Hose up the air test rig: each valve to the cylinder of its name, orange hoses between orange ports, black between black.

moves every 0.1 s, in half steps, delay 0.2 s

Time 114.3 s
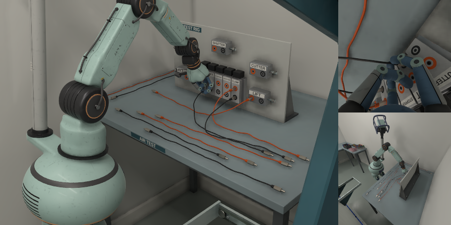C525 R531677684531590530565457563017t500528600i507492638m492492638e471566613

hold
hold
R506500506
R497500497
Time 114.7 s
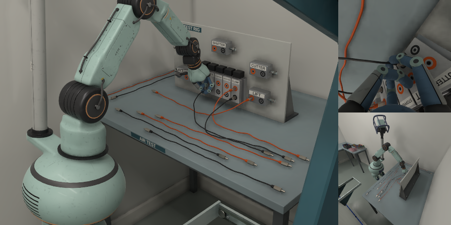C525 R532677684531590530565457563018t500528600i507491637m493491637e471566613

R491500495
R490498493
R491498492t500500501m512502495
R493498493i485504493m513499494
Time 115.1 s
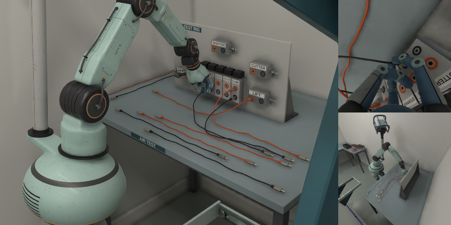C525 R530677682531590530565456563013t500528600i507499641m492499641e469564612

Rt500500502i484502492m514497493
Rt500500502i486502493m512497493
Rm513496492
Rt500500498
